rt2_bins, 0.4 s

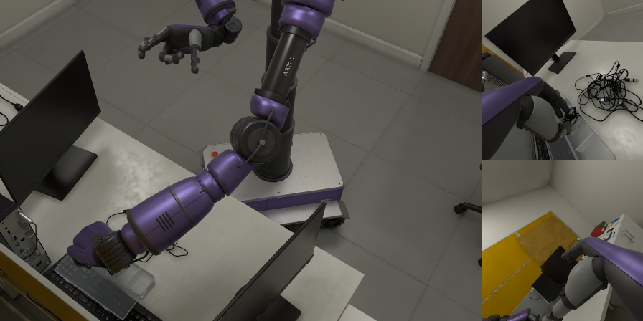R 455 61 1073, 43 90 0, 89 -42 17, 168, tips 26 -19 216, 41 182 219, 11 184 219, -17 71 115, -37 68 105. L 719 711 823, 0 0 -100, -57 82 0, 25, tips 26 -56 217, 42 -108 220, 11 -108 218, -17 -71 111, -37 -69 101. Camera 471 1529 2286, -12 -62 -78, -98 17 2

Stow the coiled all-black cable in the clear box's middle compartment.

0 128 128 128 128 128 128 0 128 128 128 128 128 128 128 128 128 128 128 128 128 128 128 128 129 131 128 128 128 218 128 128 128 128 128 128 128 128 128 128 128 129 128 128 129
